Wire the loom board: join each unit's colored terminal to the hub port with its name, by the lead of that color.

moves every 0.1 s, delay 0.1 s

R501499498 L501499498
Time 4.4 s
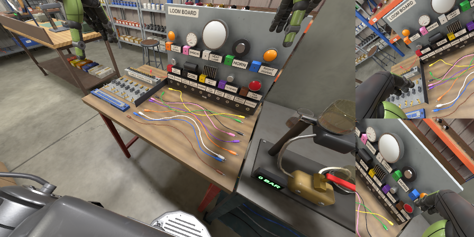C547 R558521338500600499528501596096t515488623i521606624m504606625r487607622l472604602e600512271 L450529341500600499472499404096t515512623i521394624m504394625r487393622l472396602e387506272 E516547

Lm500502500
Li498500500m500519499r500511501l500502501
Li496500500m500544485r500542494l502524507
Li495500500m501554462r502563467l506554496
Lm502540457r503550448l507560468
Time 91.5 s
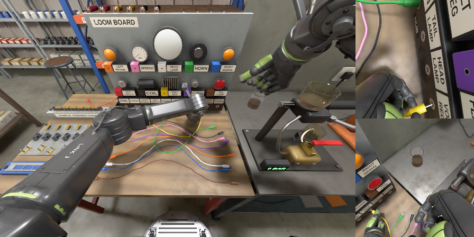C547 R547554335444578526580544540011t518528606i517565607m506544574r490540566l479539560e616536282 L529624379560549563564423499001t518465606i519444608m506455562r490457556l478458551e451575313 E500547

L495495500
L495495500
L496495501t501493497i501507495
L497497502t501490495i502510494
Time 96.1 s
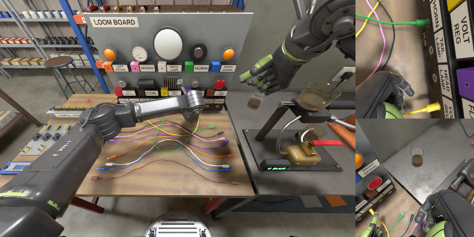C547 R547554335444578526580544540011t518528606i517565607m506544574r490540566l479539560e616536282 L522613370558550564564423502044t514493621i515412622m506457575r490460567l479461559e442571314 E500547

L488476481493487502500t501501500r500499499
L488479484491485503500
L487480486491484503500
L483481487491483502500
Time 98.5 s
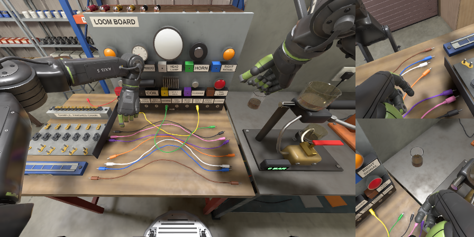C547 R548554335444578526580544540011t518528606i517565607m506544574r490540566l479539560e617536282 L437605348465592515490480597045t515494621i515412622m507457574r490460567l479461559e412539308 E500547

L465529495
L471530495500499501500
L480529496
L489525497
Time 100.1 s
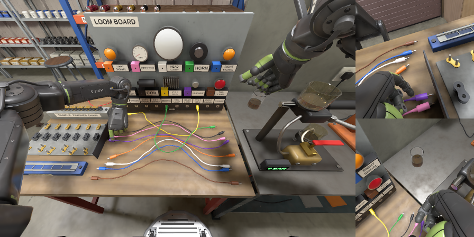C547 R548554335444578526580544540011t518528606i517565607m506544574r490540566l479539560e617536282 L424624346464592513487481597045t515494621i515412622m507457574r490460567l479461559e406549306 E500547

L499499492495503499500
L497500485490506499500
L496500482488507500500
L497500481488507500500
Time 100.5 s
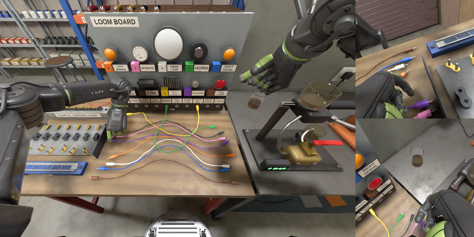C547 R548554335444579526580544540011t518528606i517565607m506544574r490540566l479539560e617536282 L423624341465594504494493600045t515494621i515412622m507457574r490460567l479461559e406550306 E500547

L497500481488506500500
L497500481487506500500
L497500482487507499500
L498500483489506499500
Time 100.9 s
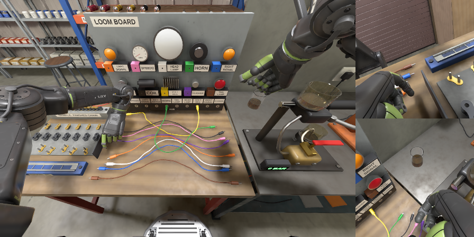C547 R548554335444578526580544540011t518528606i517565607m506544574r490540566l479539560e617536282 L422624333465593490504512599045t515494621i515412622m507457574r490460567l479461559e407552307 E500547

L498502489493504500500
L499505495
L500506499
L500505500e505501503
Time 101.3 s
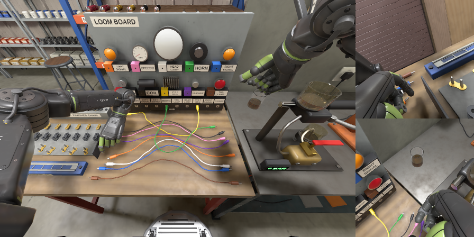C547 R548554335444578526580544540011t518528606i517565607m506544574r490540566l479539560e617536282 L422626330465593485507518598045t515494621i515412622m507457574r490460567l479461559e407554307 E500547

L500505499
L500504498
L499503493t498500500
L498502487
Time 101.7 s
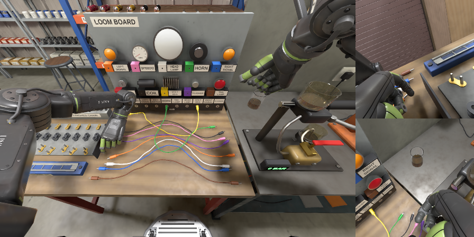C547 R547554335444578526580544540011t518528606i517565607m506544574r490540566l479539560e616536282 L422628330465593486507518598045t516494621i515412622m507457574r490460567l479461559e407554307 E500547

L498501484t497500500
L498501484
L498501489t497500500
Lt496500500
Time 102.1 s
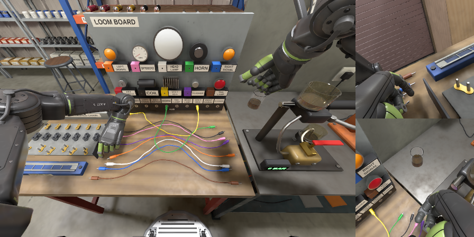C547 R548554335444578526580544540011t518528606i517565607m506544574r490540566l479539560e617536282 L421628325465593487507517598046t515495621i515412622m507457574r490460567l479461559e403553305 E500547

Lt496499500
hold
Lt500498499i500504495
L499499498i501512486
L499496499i501511487
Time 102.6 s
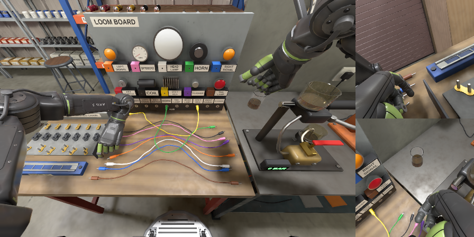C547 R548554336444578526580544540011t518528606i517565607m506544574r490540566l479539560e617536282 L421628324465593486507517598041t515494620i516419615m507457574r490460567l479461559e403553305 E500547

L500494500i501509492
L501493501t501500500i501509498
L502496503502499501500i501505500
L503500505504497501500i501505500
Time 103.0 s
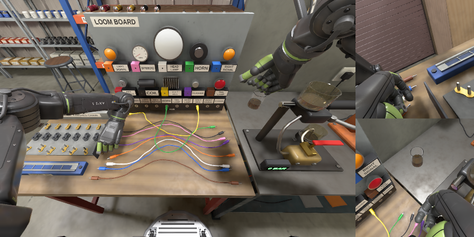C547 R548554335444579526580544540011t518528606i517565607m506544574r490540566l479539560e617536282 L422626325465593486506517598035t515494620i517431608m507457574r490460567l479461559e404552305 E500547

L503502505505497501500t500496498i500501500r500500499
L503502504505497501500t501486496i501507497m500500498r500500498l500500499
L503501504505497501500t500493490i500502500m499500500r500500499l500500501
L503501504505497501500t501492488i500501501m500500501l500500501
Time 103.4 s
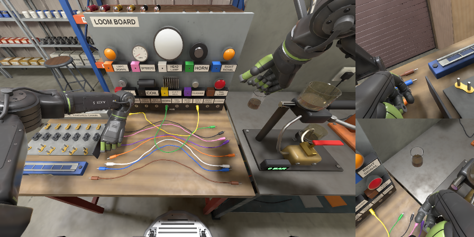C547 R548554335444579526580544540011t518528606i517565607m506544574r490540566l479539560e617536282 L423627328464593491501510599022t516483615i518436606m506457573r490460565l479461559e404552305 E500547

L503502504505497502500t501495491r500500501
L503502505505497502500t501493496
L503502505505497501500t501492499i500501500
L504502504505498501500t500494498i501507497m500500498r500500498l500500498
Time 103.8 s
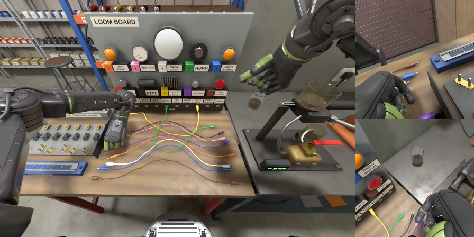C547 R548554335444578526580544540011t518528606i517565607m506544574r490540566l479539560e617536282 L424628331462592496497503600015t517476607i517435608m507457574r490460566l479461560e405552306 E500547

Lt500498500i500500499m499500500r501500500l500500499
Lt500498499i500502499r500500499
Lt500499501i499496502m500500501r500500501
hold
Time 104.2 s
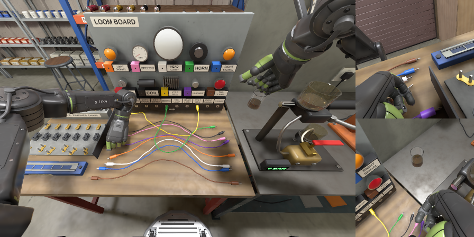C547 R548554335444578526580544540011t518528606i517565607m506544574r490540566l479539560e617536282 L425629331461592498496500600010t517472606i518437607m506457574r490460565l478461559e405552306 E500547

hold
L497500499
L495501498
L495502497500501500500
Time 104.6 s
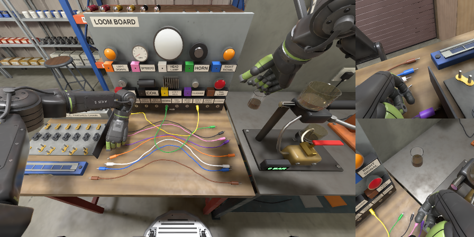C547 R548554335444578526580544540011t518528606i517565607m506544574r490540566l479539560e617536282 L424629331461592498496500600011t517472607i517434608m506457574r490460566l478461559e405552306 E500547

L495501497
L494501497501501500500
L494501497501501500500
L496502498500501500500
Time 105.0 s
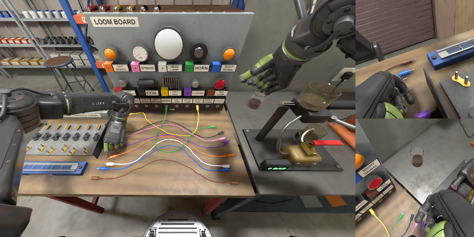C547 R548554335444578526580544540011t518528606i517565607m506544574r490540566l479539560e617536282 L422630330461592500498499600011t517472607i517434608m506457574r490460566l478461559e403552305 E500547

L498503499
L500504499
L500505499
L500505499
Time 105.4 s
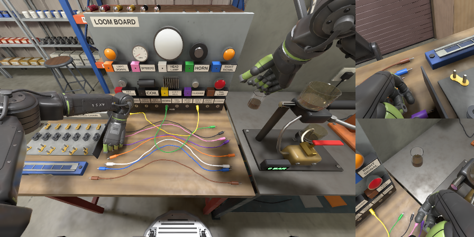C547 R548554336444578526580544540011t518528606i517565607m506544574r490540566l479539560e617536282 L421632330461592500498500600011t517472607i517434608m506457574r490460566l478461559e403553305 E500547

L500504499
L500504499
L500505499
L500505499t501500500
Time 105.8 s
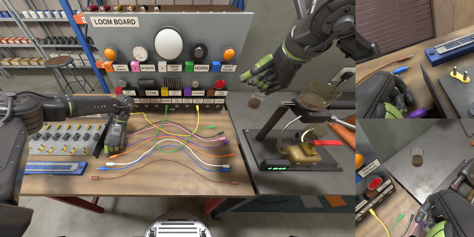C547 R548554335444578526580544540011t518528606i517565607m506544574r490540566l479539560e617536282 L421634330461592500498500600011t517472607i517434608m506457574r490460566l478461559e404555305 E500547

L499505499
L499499499
hold
hold
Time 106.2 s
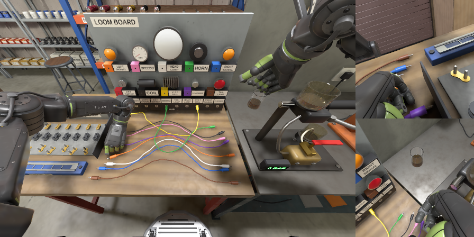C547 R548554336444578526580544540011t518528606i517565607m506544574r490540566l479539560e616536282 L421634330461592500498500600011t518472607i517434608m506457574r490460566l478461559e404555305 E500547

hold
hold
hold
Lt500495500i501505500
hold
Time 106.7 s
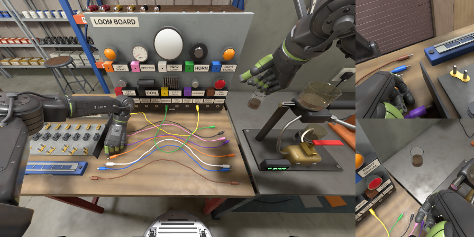C547 R548554336444578526580544540011t518528606i517565607m506544574r490540566l479539560e617536282 L421634330461592499498500600010t518471607i518435608m506457574r490460566l478461559e404555305 E500547

Li501505500
Li501505500
Li500505500
Lt500498500i500505500
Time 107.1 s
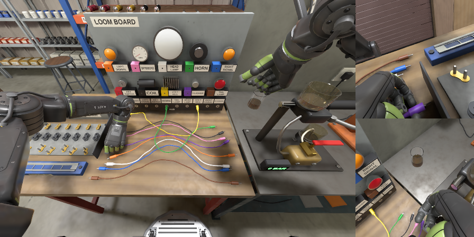C547 R548554335444578526580544540011t518528606i517565607m506544574r490540566l479539560e617536282 L421634330461592499498500600003t518467607i518442608m506457574r490460566l478461559e404555305 E500547

L500500499t500501499i500501499
Lt500498498i500503498m500500498r500500498l501500499
Lt500495497i501505497m500500497r500500497l501499497
L500500499m500500497r500500497
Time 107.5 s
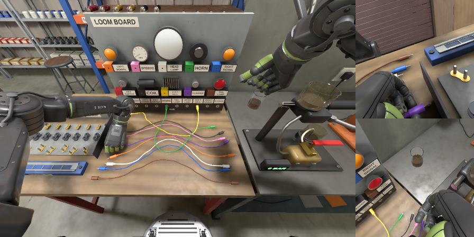C547 R548554336444578526580544540011t518528606i517565607m506544574r490540566l479539560e617536282 L421634330461592500498500600001t518466606i519443607m506457572r490460564l479461558e404555305 E500547

Lt500494498i501506498m500500497r500500497l501500497
Lm500500497r500500497l500500498
Lt501494498m500500497r500500497l500500498
Li501506497m500500497r500500497l500500498
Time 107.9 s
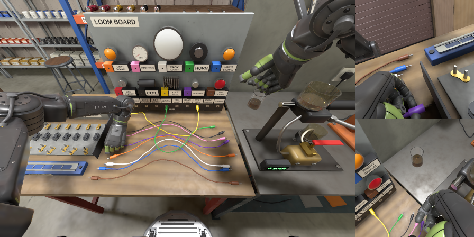C547 R548554336444578526580544540011t518528606i517565607m506544574r490540566l479539560e617536282 L421634330461592500498500600001t517466606i519444608m507457568r490460560l479460555e404555305 E500547

hold
Lm500500497r500499497l500499498
hold
hold
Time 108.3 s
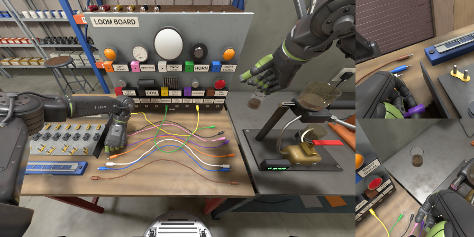C547 R548554336444578526580544540011t518528606i517565607m506544574r490540566l479539560e617536282 L421634330461592500498500600001t518466606i519444608m507457565r490459557l479460552e404555305 E500547

L501493499t501493496i502507496m500499498r499498499l500499499
L503484498t501488493i502512493m500499499
L509475497t502485492i503514491m500499499
L516470496501501500500t502485492i501515491
